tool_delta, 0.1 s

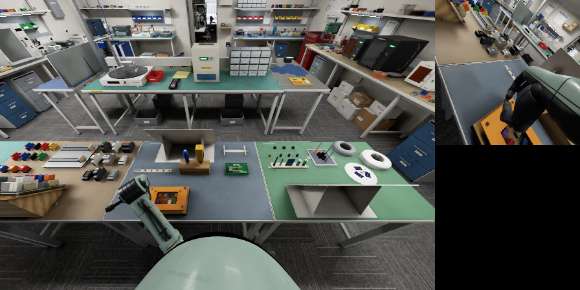R -381 704 346, -1 100 1, -50 -1 86, 0, tips 22 41 129, 25 67 130, 8 53 78, -14 50 69. Base. Head 0 45. Camera 811, 0 71 71, 100 0 0

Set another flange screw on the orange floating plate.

R504463505502500500501t500503499i500498499m500500500r500500500 B500500500 E500500
